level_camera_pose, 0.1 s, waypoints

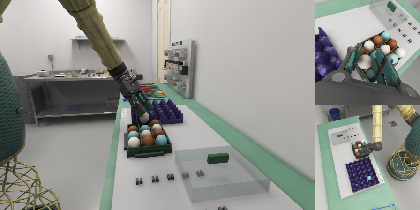R -56 233 681, 57 72 -41, -61 4 -79, 39. Base. Camera 355, 0 30 95, 100 0 0
R486558420557572459439504421039 B500500500

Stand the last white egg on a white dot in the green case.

R486561418560571463442507419036
